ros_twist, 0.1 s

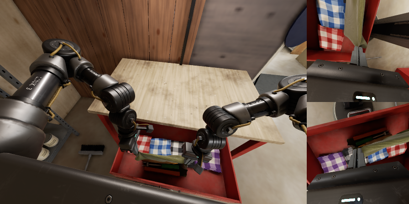R 287 -118 855, -18 17 -97, 1 98 17, 2. L 274 125 911, -24 -17 -96, -97 1 24, 1. Base. Camera 126 14 1459, 63 12 -77, 18 -98 0

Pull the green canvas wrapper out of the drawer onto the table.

right_twist: {linear: {x: 0.021, y: -0.004, z: 0.046}, angular: {x: 0.00, y: 0.00, z: 0.00}}
right_gripper: {position: 0.000}
left_twist: {linear: {x: 0.023, y: -0.004, z: 0.019}, angular: {x: 0.01, y: -0.04, z: 0.00}}
left_gripper: {position: 0.000}
cmd_vel: {linear: {x: 0.000, y: 0.000}, angular: {z: 0.00}}
